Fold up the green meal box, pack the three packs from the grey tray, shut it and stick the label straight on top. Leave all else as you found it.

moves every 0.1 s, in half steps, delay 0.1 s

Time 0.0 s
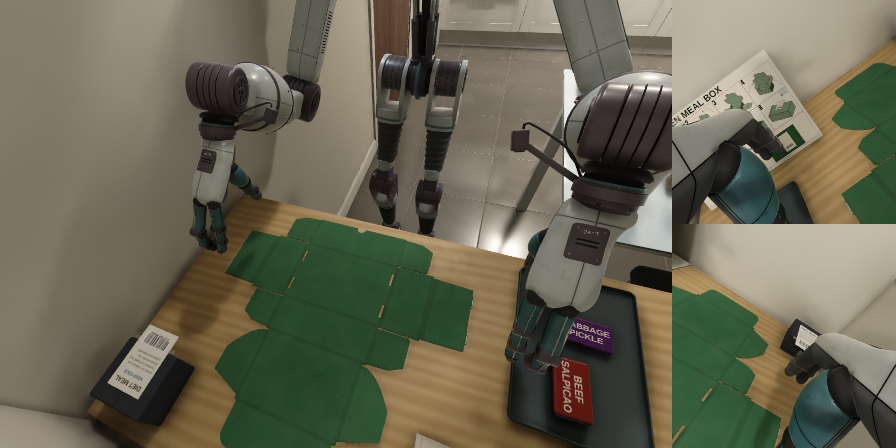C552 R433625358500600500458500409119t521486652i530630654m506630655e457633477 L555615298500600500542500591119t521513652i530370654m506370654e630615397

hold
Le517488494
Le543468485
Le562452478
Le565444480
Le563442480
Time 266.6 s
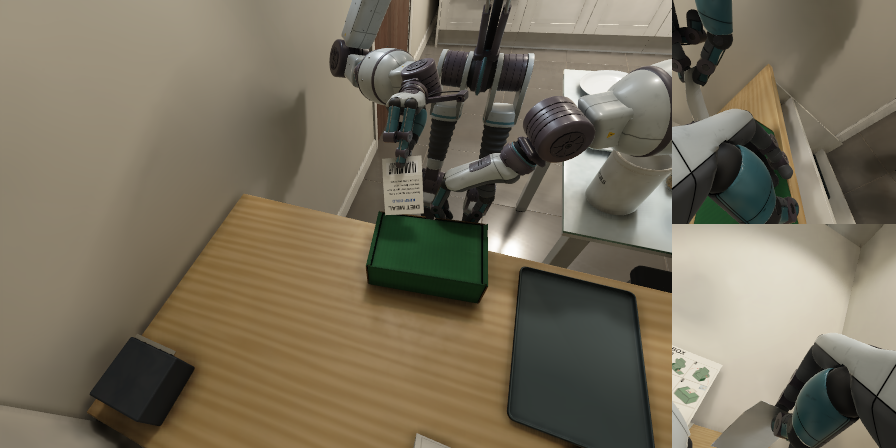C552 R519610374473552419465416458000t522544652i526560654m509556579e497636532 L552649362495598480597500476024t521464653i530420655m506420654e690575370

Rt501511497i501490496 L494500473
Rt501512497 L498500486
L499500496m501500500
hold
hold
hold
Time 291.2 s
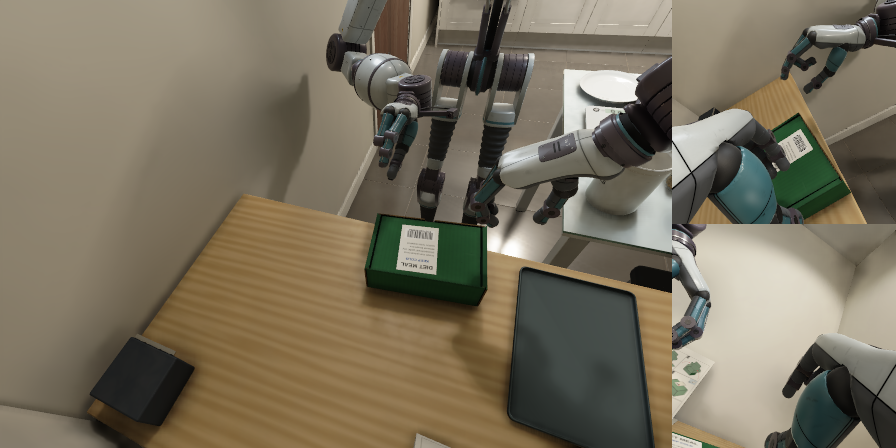C552 R514617378465546418473412462030t521523653i522593655m509554593e494634538 L562611335506600498596494474050t521477653i530407654m506406655e688552362

hold
hold
R501500502
hold
hold
hold
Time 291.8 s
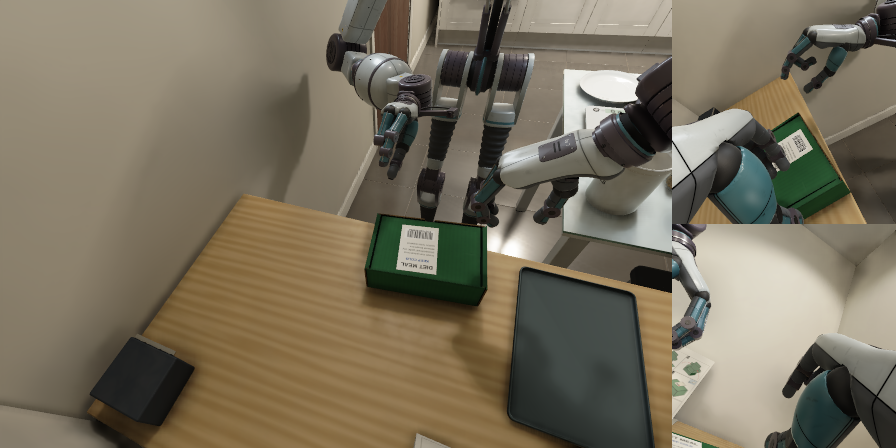C552 R514616378465546418473412462030t521523653i522593655m509554593e495634538 L562611335506600498596494474050t521477653i530407654m506406655e688552362

hold
hold
hold
hold
hold
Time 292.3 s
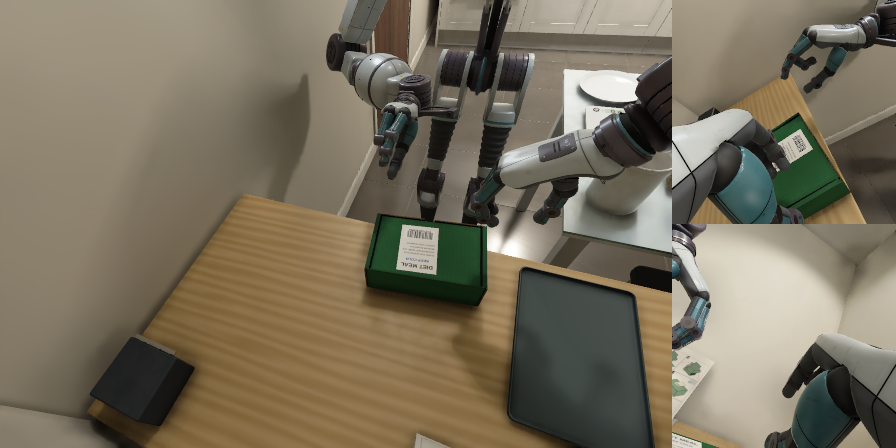C552 R514616378465546418473412462030t521523653i522593655m509554593e494634538 L562611335506600498596494474050t521477653i530407654m506406655e688552362

hold
hold
hold
hold
hold
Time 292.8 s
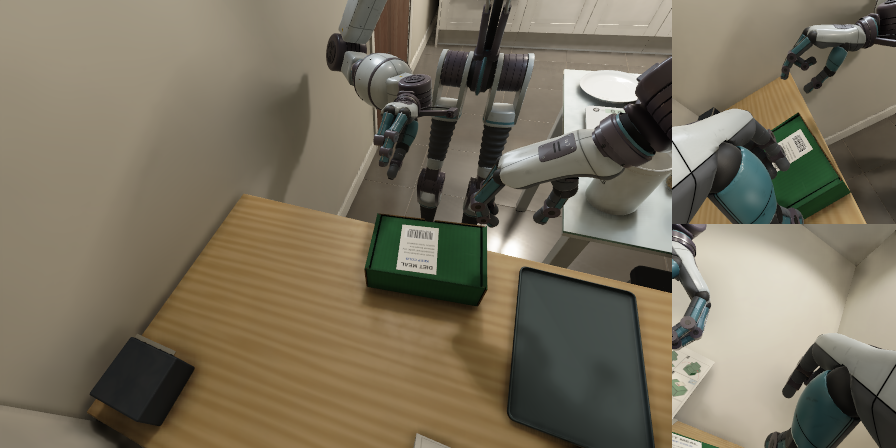C552 R514616378465546418473412462030t521523653i522593655m509554593e494634538 L562611335506600498596494474050t521477653i530407654m506406655e688552362

done
